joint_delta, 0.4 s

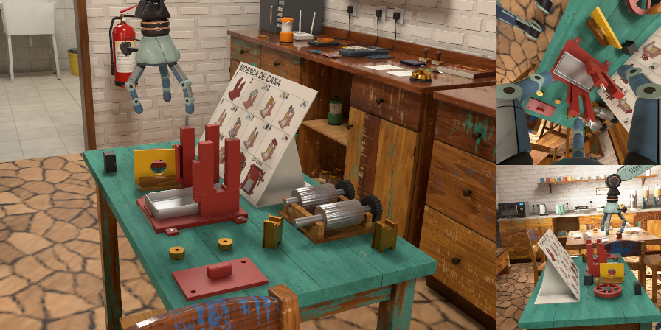R joints -3 1 104 -1 61 -3, 416 15 242, 6 -1 -100, 99 10 5, 116, tips 0 -52 146, 63 36 147, -64 36 147. Torso joints 206. Base. Camera 105 -1174 540, 38 86 -34, 92 -39 2

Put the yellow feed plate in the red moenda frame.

R402543449485526550499t500500500i500499500m500500500
